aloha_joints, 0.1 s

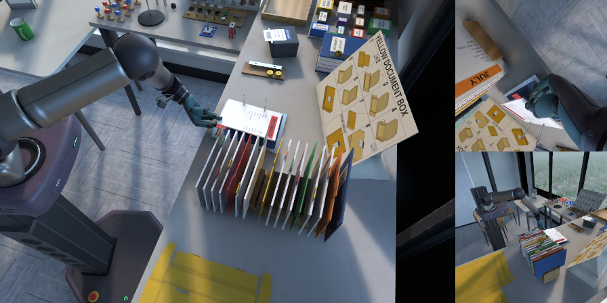R joints -33 82 35 82 69 -79 128, 510 324 63, 98 -19 -1, -6 -26 -96, 0, tips 15 40 124, 21 54 125, 6 53 124, -9 41 57, -20 38 54. Torso joints 890. Base. Camera 589 -329 882, -4 54 -84, 100 5 -2
[-0.576, 1.430, 0.619, 1.431, 1.206, -1.378, 2.237, 0.00, 0.015, 0.040, 0.124, 0.021, 0.054, 0.125, 0.006, 0.053, 0.124, -0.009, 0.041, 0.057, -0.020, 0.038, 0.054, 0.890, 0.000, 0.000, 0.000]

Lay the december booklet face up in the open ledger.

[-0.560, 1.458, 0.679, 1.319, 1.375, -1.393, 1.991, 0.00, 0.020, 0.077, 0.102, 0.020, 0.036, 0.116, 0.005, 0.036, 0.114, -0.010, 0.041, 0.057, -0.019, 0.038, 0.054, 0.890, 0.000, 0.000, 0.000]
